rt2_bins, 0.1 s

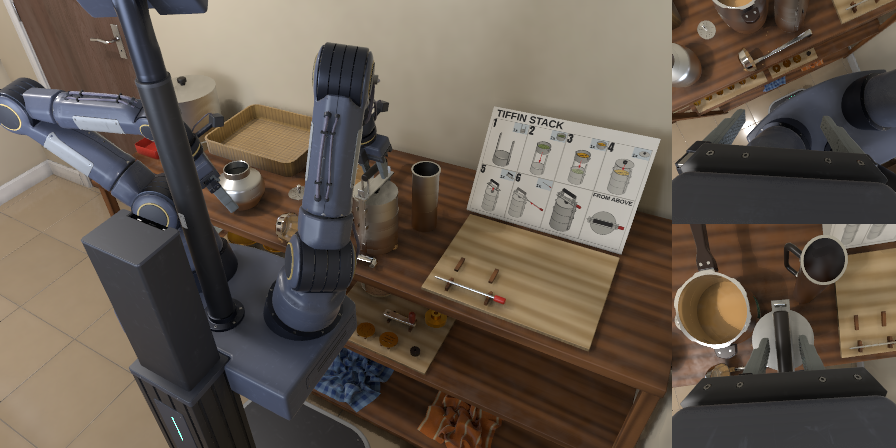R 477 -93 235, 32 -5 -95, -7 -100 3, 42. L 145 106 324, 32 -19 -93, -51 -86 0, 110. Base. Camera -536 -653 1012, 64 44 -63, 52 -85 -7

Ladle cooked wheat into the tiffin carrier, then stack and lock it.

0 128 128 128 128 128 128 159 128 128 128 128 128 128 0 128 128 128
